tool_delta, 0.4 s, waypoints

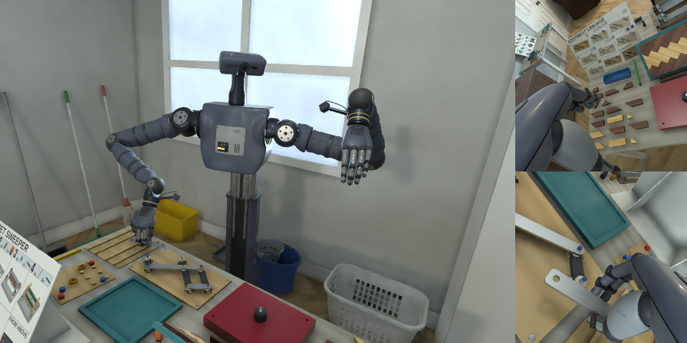R -396 649 1048, -1 100 0, -20 0 -98, 18, tips 15 31 124, 24 63 125, 6 63 125, -10 42 56, -22 42 51. L 264 248 811, 0 100 0, 27 0 96, 96, tips 15 12 123, 21 -106 124, 4 -106 125, -13 -107 122, -28 -104 102. Base. Camera 718, 2 30 95, 100 -6 0

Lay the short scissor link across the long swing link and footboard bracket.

R578523505499501475485t501511497i500495499m499494498r501499500l501499501 L500500500 B500500500
